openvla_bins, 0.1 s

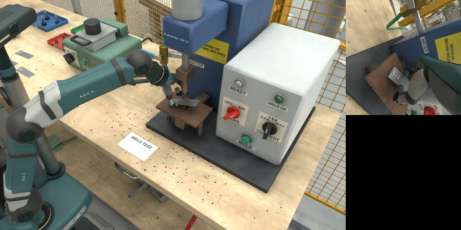R 30 -42 989, 36 83 43, 57 -56 60, 19, tips 17 23 107, 17 69 108, 7 45 63. Camera 1673, -1 -74 -68

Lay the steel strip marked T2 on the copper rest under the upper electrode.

128 130 130 128 128 128 10 128 128 128 128 128 128 128 128 128
